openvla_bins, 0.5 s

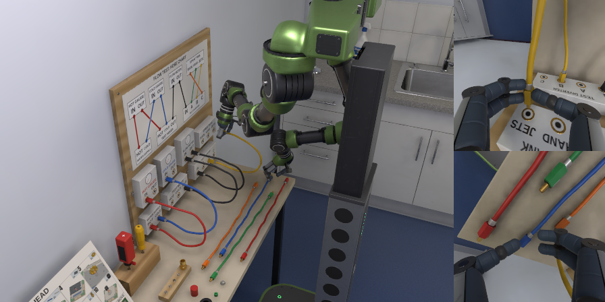R 210 115 2061, -31 72 63, -89 3 -46, 24, tips 0 -21 130, 12 20 131, -12 20 131. L -9 -80 2073, -2 57 82, -45 73 -52, 6, tips 0 11 125, 12 -12 131, -12 -13 131. Base. Camera 2106, -1 -84 -54

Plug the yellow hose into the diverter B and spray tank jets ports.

128 128 128 128 128 128 48 128 128 128 128 128 128 128 128 128 112 124 134 128 128 128 0 128 128 128 128 128 128 128 128 128 128 128 128
